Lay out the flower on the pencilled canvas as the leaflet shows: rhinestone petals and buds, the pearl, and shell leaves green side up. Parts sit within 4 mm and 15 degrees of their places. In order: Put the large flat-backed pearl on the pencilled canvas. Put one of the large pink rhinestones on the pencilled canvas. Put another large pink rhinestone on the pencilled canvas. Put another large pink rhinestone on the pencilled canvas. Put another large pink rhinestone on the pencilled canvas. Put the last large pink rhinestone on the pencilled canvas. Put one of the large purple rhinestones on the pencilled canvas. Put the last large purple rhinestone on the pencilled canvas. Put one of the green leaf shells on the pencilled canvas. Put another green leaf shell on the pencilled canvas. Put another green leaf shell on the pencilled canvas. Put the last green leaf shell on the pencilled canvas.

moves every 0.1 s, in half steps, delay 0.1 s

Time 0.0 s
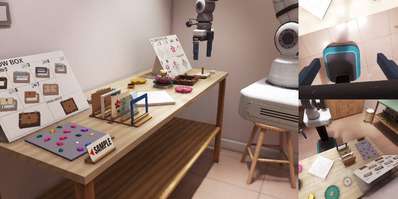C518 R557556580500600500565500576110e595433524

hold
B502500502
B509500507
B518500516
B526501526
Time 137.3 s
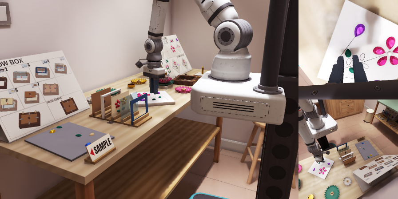C518 R500600581500600500434500575016e520453562

R500520500
R500538500
R500544500
R500534500
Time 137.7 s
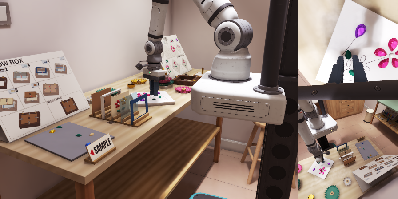C518 R499606581500600500434500575016e517457564

R501522498
R501512498
hold
R500506500500500500497
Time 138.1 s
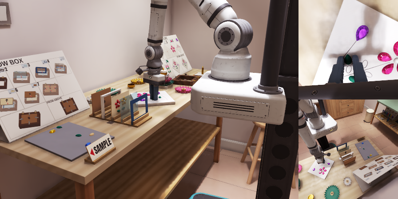C518 R500608581500600500434500575016e516459566

R500504500500500500496
hold
hold
hold
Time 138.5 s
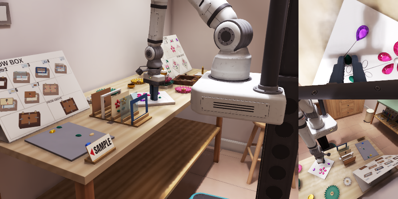C518 R500608581500600500434500575014e515459566

hold
R500502500500500500496
R500502500500500500509
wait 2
R500500500
R500498500
hold
R500498500
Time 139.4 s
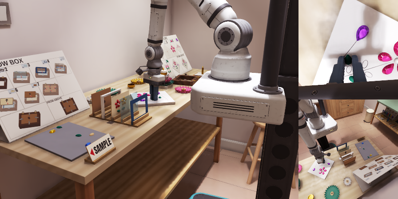C518 R500608581500600500434500575014e516459566

R500496500
R500494500
R500490500500500500509
R500488500
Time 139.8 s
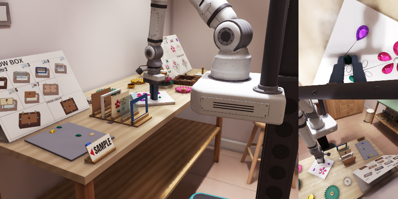C518 R500607580500600500434500575014e516458565

R499488502
hold
hold
hold
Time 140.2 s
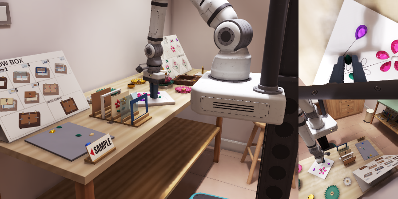C518 R500606581500600500434500575014e517457564

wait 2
R501494498
R501486498
R502476501500506500500
R505470504500516500500
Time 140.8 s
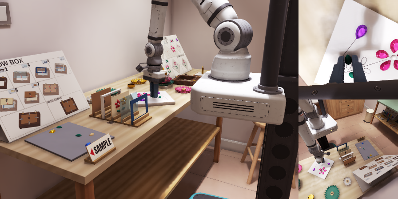C518 R500603581500600500435500576014e518455563

R512476511500526500500
R521486516498530499500
R521496518498528499500
R516498515500522500500
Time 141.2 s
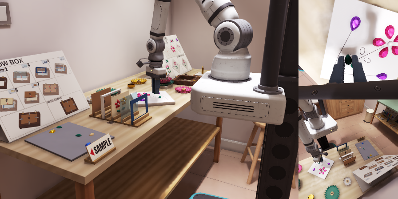C518 R503600583500600500450500586014e522453564

R510500507500514500500
hold
hold
hold
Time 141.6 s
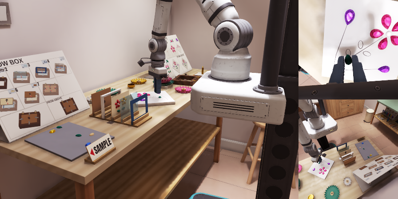C518 R504600584500600500455500589014e523453565

hold
hold
R501500498
hold
hold
R500500500
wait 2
R500518500
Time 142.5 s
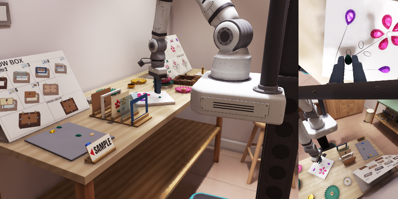C518 R504600584500600500455500589014e523453565

R500534500
R499540502
R499530502
R500518500502500501500
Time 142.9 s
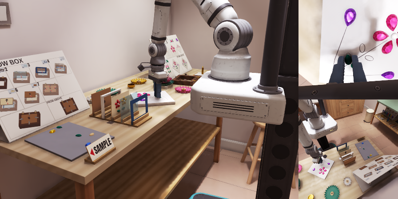C518 R504607584500600499455501589014e520458568

R500510500502500501510
R500504500500500500503
hold
hold
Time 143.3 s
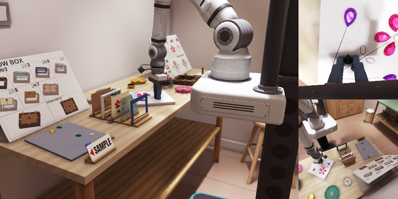C518 R504608584500600500455500589017e519459569

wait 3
R500482500
R500460497500500500505
R496432495500502500500
R492416487500506500500
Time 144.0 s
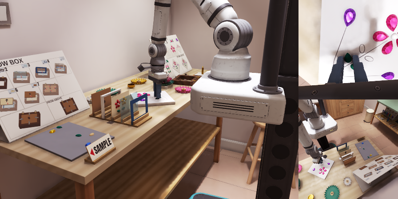C518 R504601584500600500456500590022e522453565

R479408472500508500500
R466410452500510500500
R451428433500510500500
R441450418500510500500
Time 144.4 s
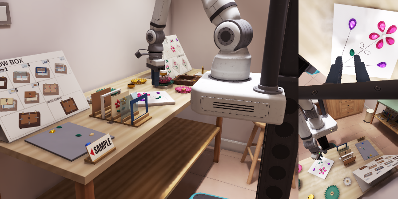C518 R497584575500600500461500592022e528441550

R436474409498510499500
R432488404498512499500
R431498403500512500500
R431500403499510502500
